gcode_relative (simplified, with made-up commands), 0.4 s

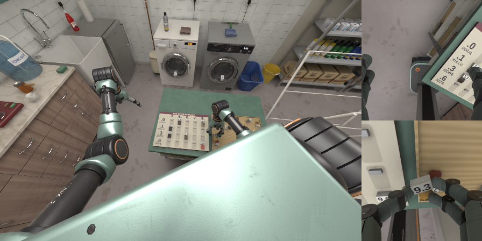R 315 -369 70, -30 7 -95, -46 -88 8, 20, tips 0 -19 145, 12 20 147, -12 16 145. L 615 91 251, 0 0 -100, 0 -100 0, 126, tips 0 75 145, 12 -74 147, -12 -74 147. Base. Head -24 60. Camera 115 -29 829, 45 -20 -87, -41 -91 0

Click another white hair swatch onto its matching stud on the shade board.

T1 G91 G1 X30.9 Y51.9 Z-8.8 A0.0 B0.2 C-13.3 S3.0
T1 M100 (thumb) 0.0 -1.5 0.6
T1 M100 (index) 0.0 0.5 0.5
T2 G91 G1 X0.1 Y0.3 Z-0.1
